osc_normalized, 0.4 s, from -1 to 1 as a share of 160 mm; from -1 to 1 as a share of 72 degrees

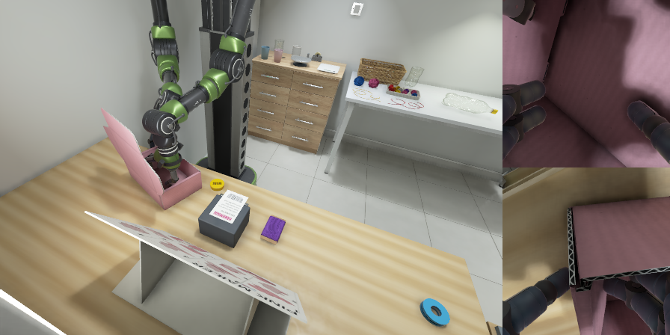R 488 9 46, 35 -2 -94, 30 95 9, 22, tips 0 -17 143, 12 23 146, -12 20 146. L 575 88 41, 1 -53 -85, -1 85 -53, 67, tips 0 43 145, 12 -41 147, -12 -41 147. Base. Camera 1028 608 619, -72 -26 -64, -39 92 7

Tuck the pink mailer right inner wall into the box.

[0.002, -0.001, -0.006, 0.000, 0.000, 0.000, 0.98, 0.000, 0.041, -0.010, 0.000, -0.036, -0.002, 0.000, -0.041, -0.007, 0.003, -0.001, -0.002, 0.000, 0.000, 0.000, -0.44, 0.000, -0.018, 0.007, 0.000, 0.000, 0.000, 0.000, 0.000, 0.000, 0.000, -0.001, -0.001]
